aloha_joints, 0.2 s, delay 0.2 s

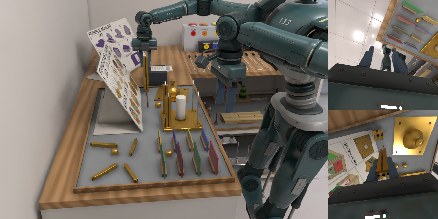R joints 98 42 -107 66 -80 82 -68, 573 -330 175, 0 0 -100, -100 -1 0, 22. L joints 114 72 -98 116 -77 100 -125, 381 324 284, 0 0 -100, 18 -98 0, 47. Torso joints 488. Base. Camera 613 1070 665, -8 -88 -46, -100 9 -1
[1.982, 1.250, -1.710, 2.020, -1.347, 1.742, -2.178, 0.43, 1.708, 0.741, -1.860, 1.152, -1.397, 1.433, -1.191, 0.20, 0.488, 0.000, 0.000, 0.000]

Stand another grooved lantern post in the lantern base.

[1.982, 1.251, -1.710, 2.021, -1.347, 1.742, -2.178, 0.43, 1.729, 0.740, -1.851, 1.147, -1.392, 1.464, -1.195, 0.00, 0.488, 0.000, 0.000, 0.000]
